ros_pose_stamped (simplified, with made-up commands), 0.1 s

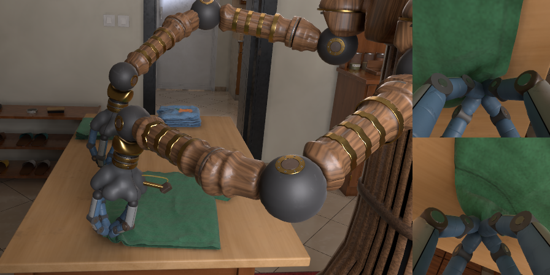R 813 -138 72, 21 -2 -98, 28 96 4, 7, tips 0 -15 175, 8 -1 171, 2 12 173, -12 0 173. L 770 156 25, 21 -2 -98, -65 74 -16, 5, tips 0 13 174, 7 2 170, 2 -11 173, -12 0 173. Base. Camera 655 1064 584, -12 -94 -33, -99 10 5
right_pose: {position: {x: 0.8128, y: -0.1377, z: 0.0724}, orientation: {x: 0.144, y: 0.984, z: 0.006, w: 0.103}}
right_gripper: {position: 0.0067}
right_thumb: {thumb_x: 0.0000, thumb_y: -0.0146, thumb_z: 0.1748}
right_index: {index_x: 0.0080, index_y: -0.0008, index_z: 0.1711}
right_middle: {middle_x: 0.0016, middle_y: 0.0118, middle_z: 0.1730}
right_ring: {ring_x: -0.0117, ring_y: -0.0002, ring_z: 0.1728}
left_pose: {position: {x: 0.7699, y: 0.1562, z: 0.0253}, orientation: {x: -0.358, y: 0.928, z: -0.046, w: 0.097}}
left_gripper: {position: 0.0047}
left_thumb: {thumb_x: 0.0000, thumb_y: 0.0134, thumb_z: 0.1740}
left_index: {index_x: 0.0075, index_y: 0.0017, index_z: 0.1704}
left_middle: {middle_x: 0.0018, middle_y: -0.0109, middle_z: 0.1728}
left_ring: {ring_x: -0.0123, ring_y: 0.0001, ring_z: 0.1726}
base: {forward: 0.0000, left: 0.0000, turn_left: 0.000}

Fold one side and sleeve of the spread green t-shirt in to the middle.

right_pose: {position: {x: 0.7975, y: -0.1363, z: 0.0829}, orientation: {x: 0.144, y: 0.982, z: 0.009, w: 0.124}}
right_gripper: {position: 0.0000}
right_thumb: {thumb_x: 0.0000, thumb_y: -0.0009, thumb_z: 0.1663}
right_index: {index_x: -0.0076, index_y: -0.0004, index_z: 0.1600}
right_middle: {middle_x: -0.0005, middle_y: -0.0080, middle_z: 0.1597}
right_ring: {ring_x: 0.0084, ring_y: -0.0002, ring_z: 0.1594}
left_pose: {position: {x: 0.7665, y: 0.1575, z: 0.0298}, orientation: {x: -0.356, y: 0.925, z: -0.056, w: 0.121}}
left_gripper: {position: 0.0000}
left_thumb: {thumb_x: 0.0000, thumb_y: 0.0004, thumb_z: 0.1658}
left_index: {index_x: -0.0075, index_y: 0.0004, index_z: 0.1602}
left_middle: {middle_x: -0.0002, middle_y: 0.0076, middle_z: 0.1604}
left_ring: {ring_x: 0.0077, ring_y: 0.0001, ring_z: 0.1594}
base: {forward: 0.0000, left: 0.0001, turn_left: 0.000}
